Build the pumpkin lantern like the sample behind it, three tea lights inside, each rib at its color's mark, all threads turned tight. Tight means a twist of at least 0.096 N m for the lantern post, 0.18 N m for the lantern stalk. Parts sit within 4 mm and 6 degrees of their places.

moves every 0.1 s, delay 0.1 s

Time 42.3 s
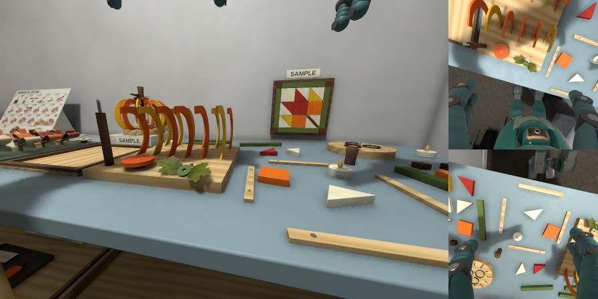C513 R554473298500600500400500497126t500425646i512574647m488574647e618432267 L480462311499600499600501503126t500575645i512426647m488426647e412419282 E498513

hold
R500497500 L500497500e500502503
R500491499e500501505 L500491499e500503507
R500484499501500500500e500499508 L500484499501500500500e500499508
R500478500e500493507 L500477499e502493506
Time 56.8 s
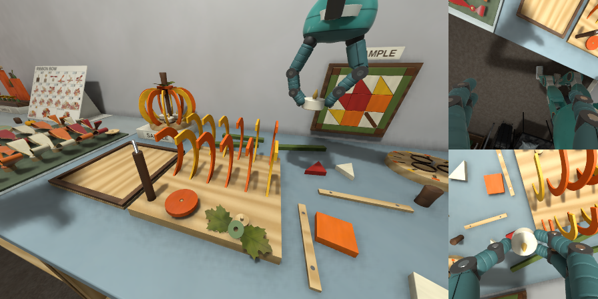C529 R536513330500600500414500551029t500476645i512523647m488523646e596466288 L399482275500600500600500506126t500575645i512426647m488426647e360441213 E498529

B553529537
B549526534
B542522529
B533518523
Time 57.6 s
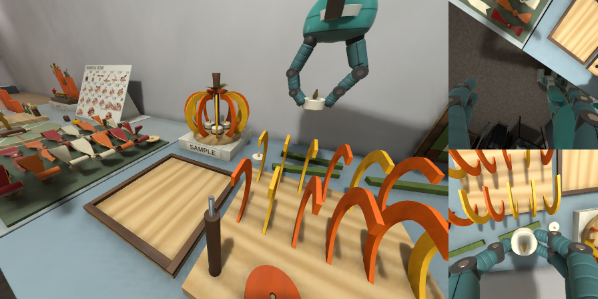C529 R544511323500600500416500554029t500476645i512523647m488523646e603463279 L405480271500600499600500504126t500575645i512426647m488426647e365439210 E498529

hold
hold
hold
hold
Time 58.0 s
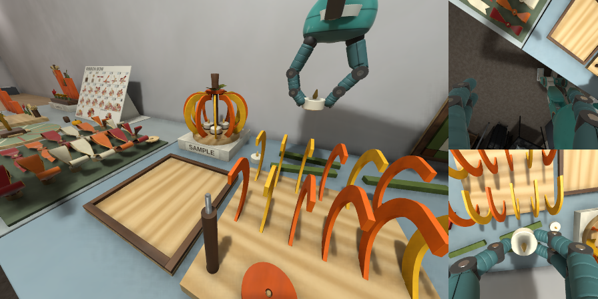C528 R542513324500600500415500553029t500476645i512523647m488523646e601466281 L403482271500600499600500505126t500575645i512426647m488426647e364441210 E498529

hold
hold
E490500
E466500
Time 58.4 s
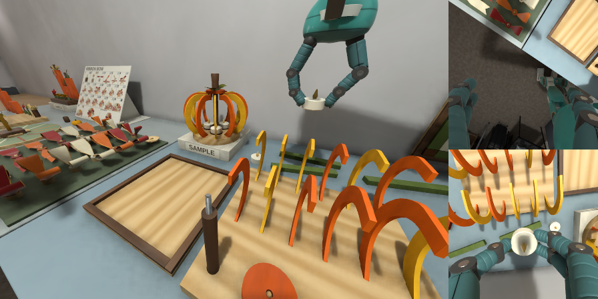C528 R542513324500600500415500553029t500476645i512523647m488523646e601466281 L404482271500600500600500505126t500575645i512426647m488426647e364441210 E497529

E433500
E402500
E383500
E380500
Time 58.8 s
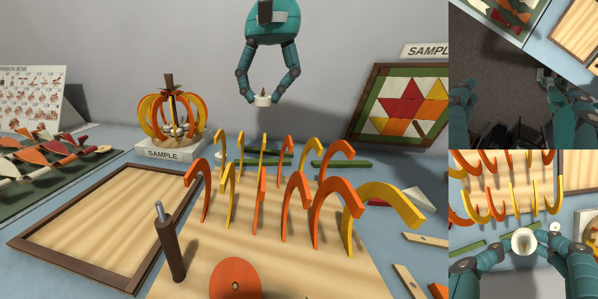C528 R520514329500600500406500533029t500476645i512523647m488523646e588467300 L397483247500600499596500527126t500575645i512426647m488426647e372443179 E477529

E395500
E426500
hold
hold
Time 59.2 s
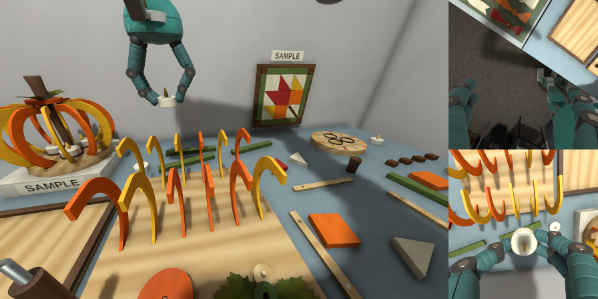C528 R472511331500600500401500487029t500476645i512523647m488523646e545464336 L398480203500600499574500567126t500575645i512426647m488426647e406439131 E455529

hold
hold
hold
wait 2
R513503505500498500500
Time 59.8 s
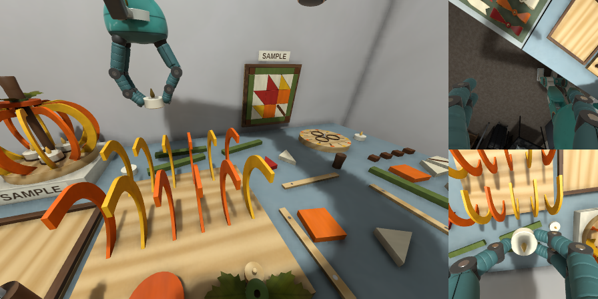C529 R466511328500600500402500480029t500476645i512523647m488523646e539464337 L402480195500600499570500572126t500575645i512426647m488426647e415439123 E454529

R528507511500496500500
R543510516500492500500
R552512519500489500500
R558513522499487500500
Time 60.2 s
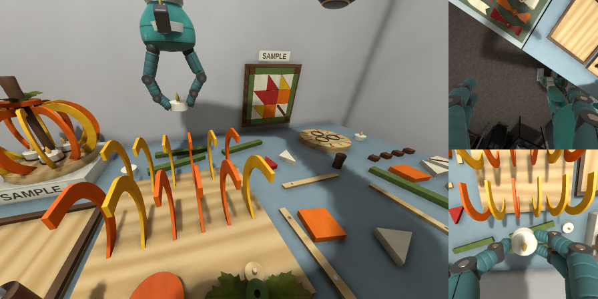C529 R483515334500600501405500470029t500476645i512523647m488523646e557465339 L402480195500600500570500572126t500575645i512426647m488426647e415439123 E454529

R559513523499485500500
R559513523500485500500
R560513523500485499500
R561513523500485499500
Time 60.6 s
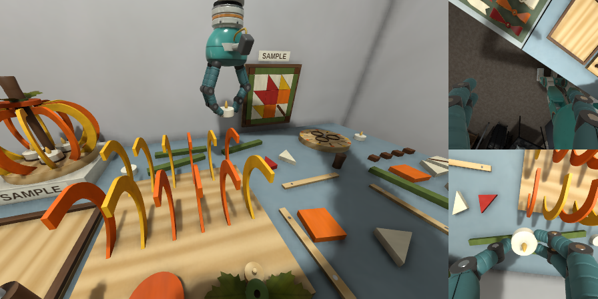C529 R509521344500600500414500449029t500476645i512523647m488523646e583461334 L402480195500600500570500572126t500575645i512426647m488426647e415439123 E454529

R561513522500485500500
R560513523500485500500
R560513523500485499500
R560514523500484499500
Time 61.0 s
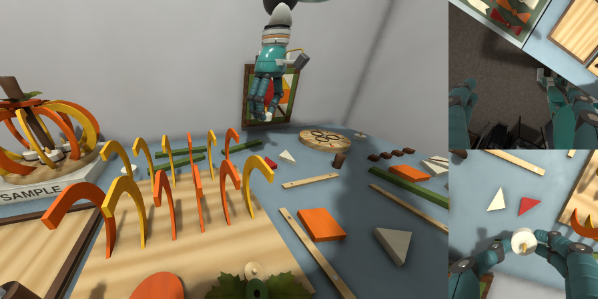C529 R535527354500600500427500431029t500476645i512523647m488523646e600450323 L402480195500600500570500572126t500575645i512426647m488426647e415440123 E454529

R560513522500484500500
R560513522500485500500
R560514523500485500500
R559514523500484500500
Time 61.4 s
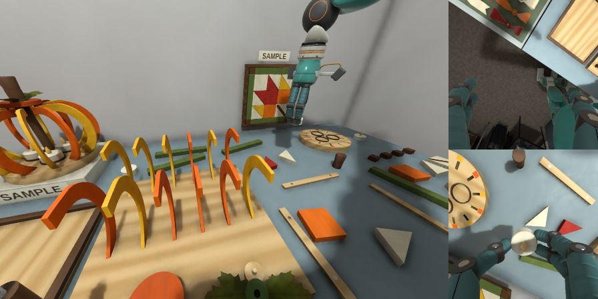C529 R561533364500600500445499417029t500476645i512523647m488523646e606442315 L402480195500600500570500572126t500575645i512426647m488426647e415439123 E454529

R559514523500484499500
R559514522500485499500
R559514522500485500500
R557514521500485500500
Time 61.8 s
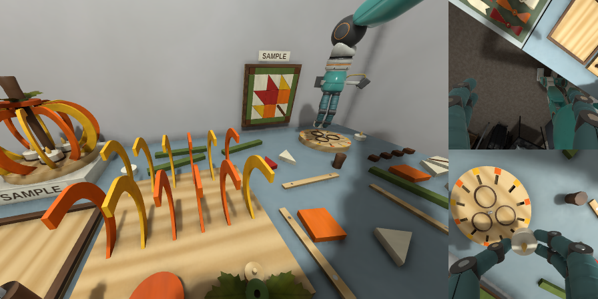C529 R587539374500600499465499406029t500476645i512523647m488523646e607442314 L402480195500600500570500572126t500575645i512426647m488426647e415439123 E454529

R552516519500486499500
R538518514500490499500i500490497m500492498
R522518509501493500500
R510512504
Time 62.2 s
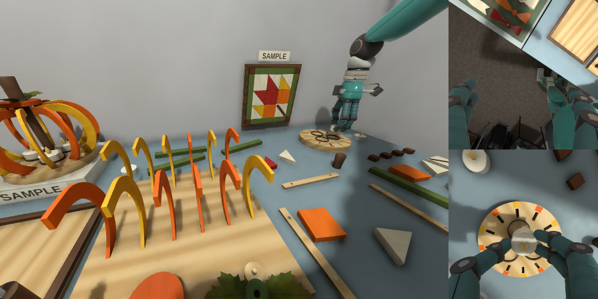C529 R604546381499600499480499402029t500476645i512523647m488523646e607449318 L402480195500600500570500572126t500575645i512426647m488426647e415439123 E454529

R503504501
R500500500500500499500
hold
R499500500
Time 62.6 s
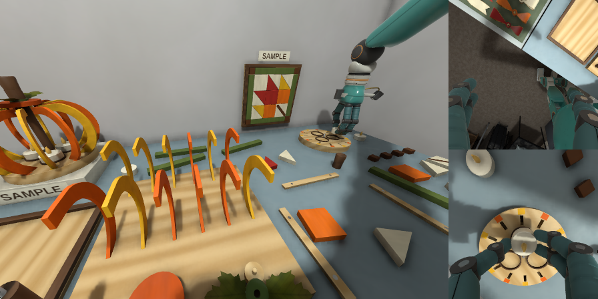C529 R605547381500600500480500402029t500476645i512522647m488523646e607450318 L402480195500600500570500572126t500575645i512426647m488426647e415439123 E454529

R499501500
R497504502
R494507503500500501500
R495507502
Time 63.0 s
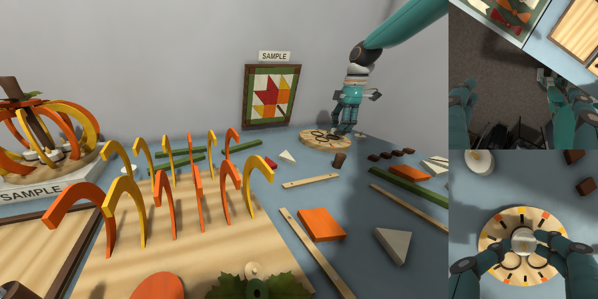C529 R603549382500600500480499402029t500476645i512522647m488523646e606451319 L402480195500600499570500572126t500575645i512426647m488426647e415440123 E454529

R498506501
R500506500
R501505500
R500504500
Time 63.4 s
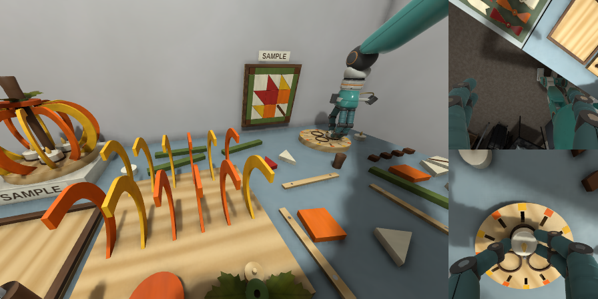C529 R603551382499600500480500402029t500476645i512522647m488523646e606453320 L402480195500600499570500572126t500575645i512426647m488426647e415439123 E454529

R500504500
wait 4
Rt500505499i500495499m500496500
R500500499t500500501i500500501m500499500
Rt500498500i500502500m500501500
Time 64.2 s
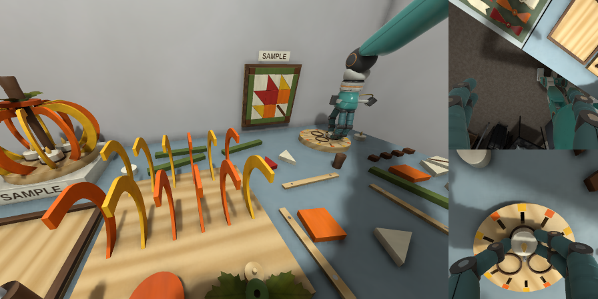C529 R603552382499600500480500402030t500476645i512523647m488523647e606453320 L402480195500600499570500572126t500575645i512426647m488426647e415440123 E454529

Rt500498500i500503500m500503500
Rt500497499i500504499m500504499
Rt500492500i500508500m500508500
R500498500t500491500i500510500m500510500
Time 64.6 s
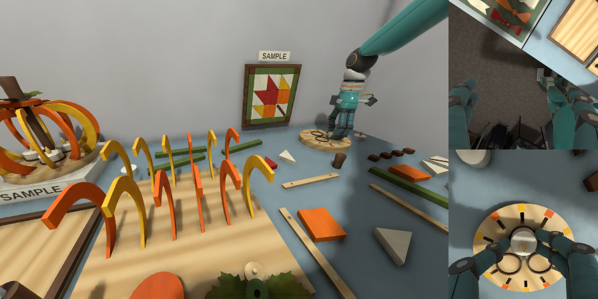C529 R603552382499600500480500402037t500472645i512526647m488526646e606453320 L402480195500600499570500572126t500575645i512426647m488426647e415439123 E454529

R499495500
R493486499t500496500
R484478496500501500500
R467478492500503500500
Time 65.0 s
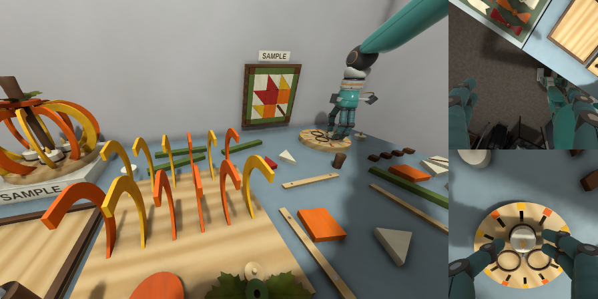C529 R601548381500600500480500402053t500464645i512535647m488535647e606449318 L402480195500600499570500572126t500575645i512426647m488426647e415439123 E454529

R452484487500504500500
R441490485500504500500
R438495484500504500500
R437498483500504501500
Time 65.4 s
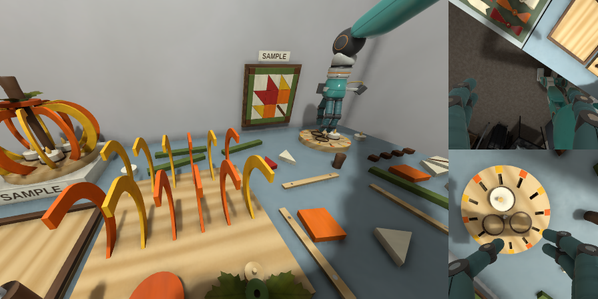C529 R580542376500600500475500403054t500464645i512535647m488535647e606446318 L402480195500600499570500572126t500575645i512426647m488426647e415440124 E454529

R437498483500504501500
R437498484500505500500
R437499484500505500500
R437499484499505500500
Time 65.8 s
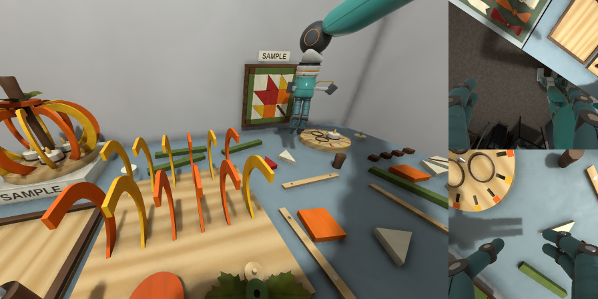C529 R552541368500600500469500405054t500464645i512535647m488535647e601453323 L402480195500600499570500572126t500575645i512426647m488426647e415439123 E454529

R437499483499504500500
R436499483500504500500
R437499483500505501500e464523520
R438500483500505501500
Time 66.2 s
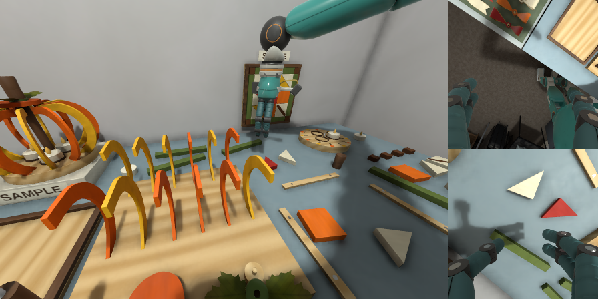C529 R525540361500600500463500407054t500464645i512535647m488535647e588465332 L402480195500600499570500572126t500575645i512426647m488426647e415440123 E454529

R438500483500504500500
R438500483500504500500
R438500482500504500500
R438501481500504500500
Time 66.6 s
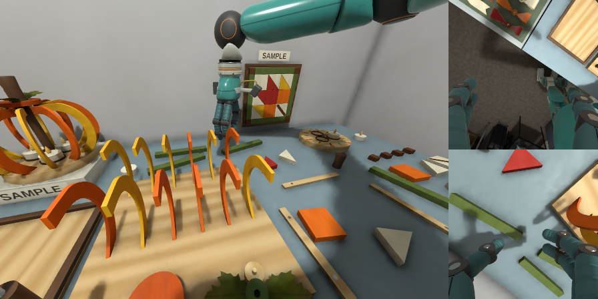C529 R501541353500600500457500410054t500464645i512535647m488535647e570475338 L405481195500600499570500572126t500575645i512426647m488426647e418441123 E454529

R438501481501504500500e443511502
R439501482501504500500
R437501481500504501500
R438503481500504501500
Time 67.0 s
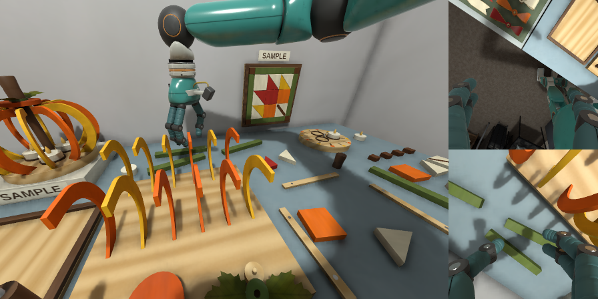C529 R473542345500600500451500413054t500464645i512535647m488535647e544480337 L405481195500600499570500572126t500575645i512426647m488426647e418440123 E454529

R440504481500504500500
R443507482501504500500
R447511483501503501500
R462516488501502501500
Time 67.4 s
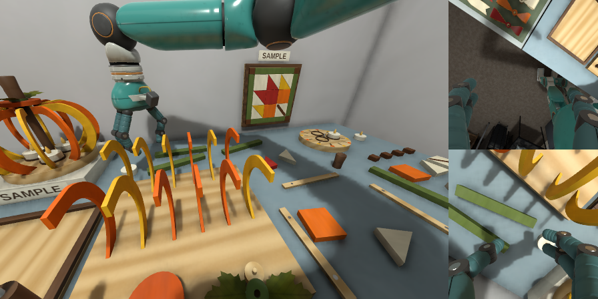C529 R448544337501600500446500416054t500464645i512535647m488535647e518483327 L405481195500600499570500572126t500575645i512426647m488426647e418441123 E454529

R477518493500502501500
R491513498
hold
hold
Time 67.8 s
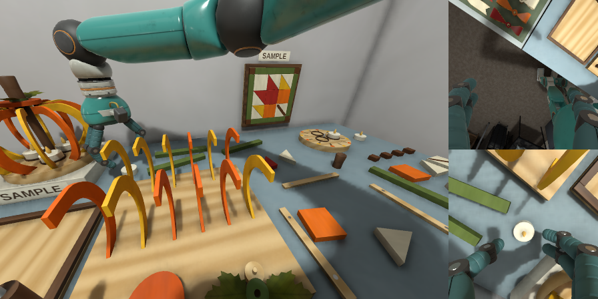C529 R439550334500600499444499417054t500464645i512535647m488535647e512485323 L405481195500600499570500572126t500575645i512426647m488426647e418441123 E454529

hold
R501510499
R503519498
R502520498
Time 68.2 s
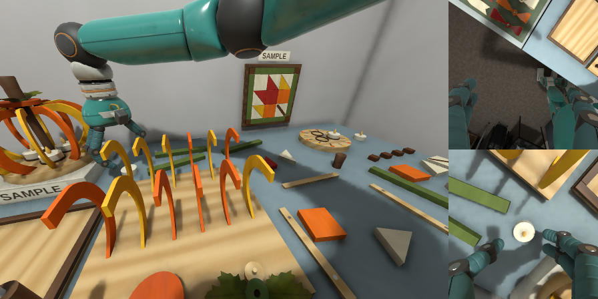C529 R439553334500600499444499417054t500464645i512535647m488535647e512488322 L405481195500600500570500572126t500575645i512426647m488426647e418441123 E454529

R500514499501499500500
R500508500
R500502500500500500500
hold
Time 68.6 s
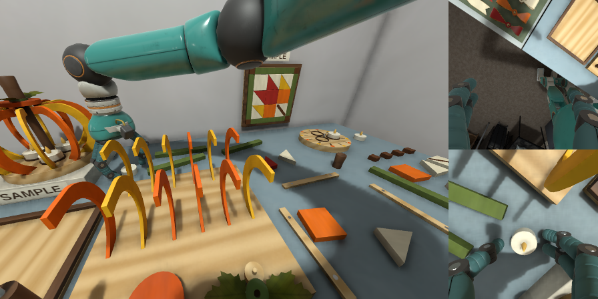C529 R440558334500600500445500417054t500464645i512535647m488535647e512490321 L405481195500600500570500572126t500575645i512426647m488426647e418441123 E454529

hold
R500501500t500504500i500496500m500496500
R500502500t500505500i500495500m500495500
Rt500505500i500495500m500495500
Rt500505500i500495500m500495500
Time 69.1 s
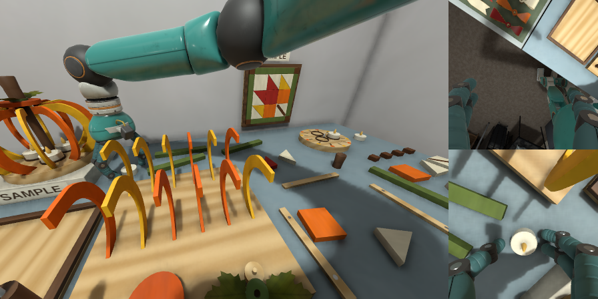C529 R440559334500600500444500417047t500467646i512532647m488532647e512490321 L405481195500600499570500572126t500575645i512426647m488426647e418441123 E454529

Rt500505500i500495500m500495500
Rt500505500i500495500m500495500
Rt500505500i500495500m500495500
Rt500505500i500495500m500495500
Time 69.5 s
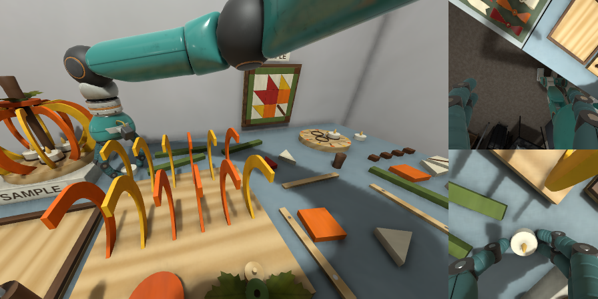C529 R440559334500600500444500417036t500473646i512526647m488526647e512490321 L405481195500600499570500572126t500575645i512426647m488426647e418441123 E454529

Rt500505500i500495500m500495500
R500499500t500501500i500494500m500495500
R500496500t500503499i500497499m500498499e500494501
R500492500t500508497i500495498m500495498
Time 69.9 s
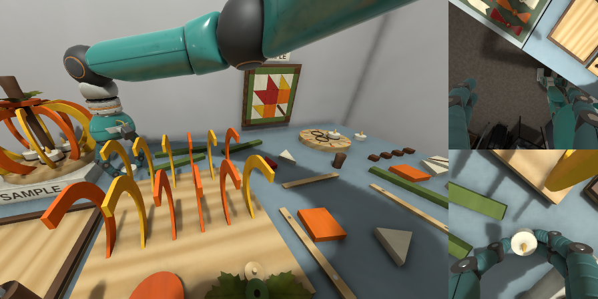C529 R440558334500600500444500417031t500474646i512522647m488523647e512489322 L405481195500600499570500572126t500575645i512426647m488426647e418440123 E454529

R500486501t500513495i500493497m500493497
R500485500t500512496
R500488500i500492498m500492498
hold
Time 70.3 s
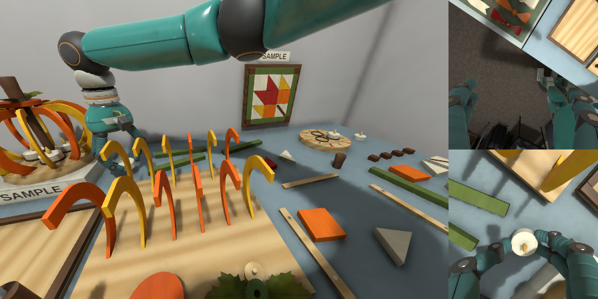C529 R437552334500600500444500417029t500477645i512523646m488523646e510485323 L402480195500600499570500572126t500575645i512426647m488426647e415439123 E454529

R500500500
hold
R501498500
R507490503500501500500
R516481506500502500500
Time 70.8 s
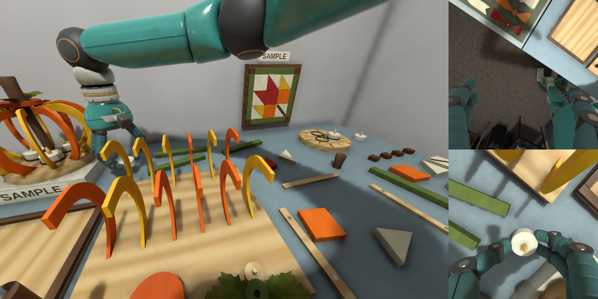C529 R438550334500600500444500417029t500477645i512523647m488523646e511484324 L402480195500600499570500572126t500575645i512426647m488426647e415440123 E454529

R530478511500504500500
R544480516499506500500
R553484519499506500500
R558488520499507500500e557490520
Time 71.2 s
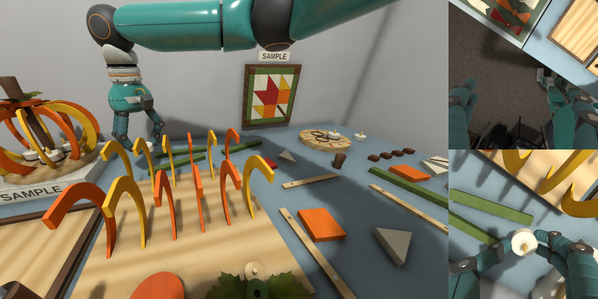C529 R456541341499600500438500421029t500477645i512523647m488523646e530481334 L402480195500600500570500572126t500575645i512426647m488426647e415440123 E454529

R558492521499507499500e557489515
R559495521500507499500
R558499520500507500500
R558498521499507500500
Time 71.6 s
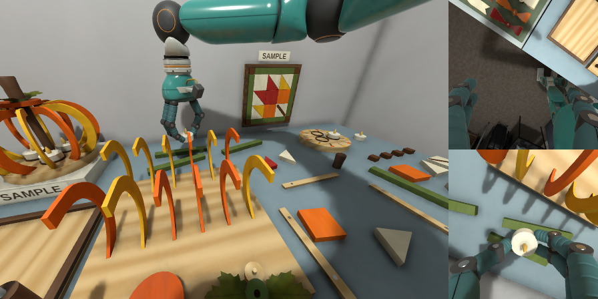C529 R481538350499600501430500429029t500477645i512523647m488523646e555476339 L402480195500600500570500572126t500575645i512426647m488426647e415440123 E454529

R558500522499507500500
R559501522500507500500
R559501521500507499500
R559500521499507499500
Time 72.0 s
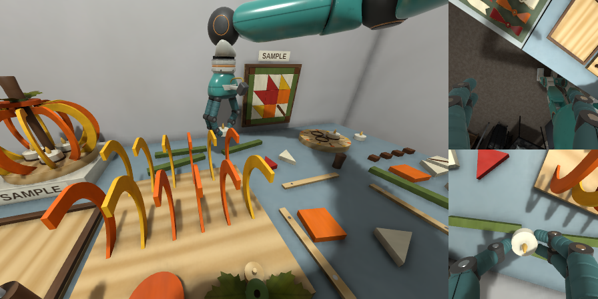C529 R507538359500600500423500436029t500477645i512523647m488523646e577471336 L402480195500600500570500572126t500575645i512426647m488426647e415439123 E454529

R558500521499507500500e540477486
R559500522500507500500
R560499521500507500500
R559499521500508500500
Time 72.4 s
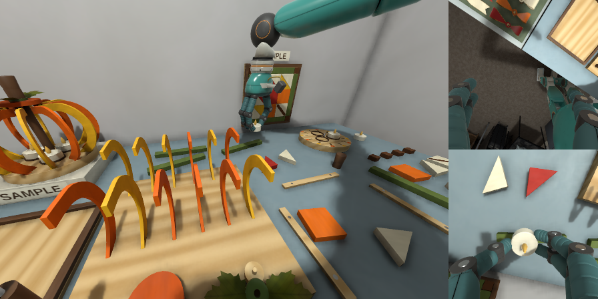C529 R536539368499600500417499445029t500477645i512523647m488523646e596462329 L405481195500600500570500572126t500575645i512426647m488426647e418441123 E454529

R558499521500507500500
R559500522500507500500
R558501521500507500500
R558503521500507499500
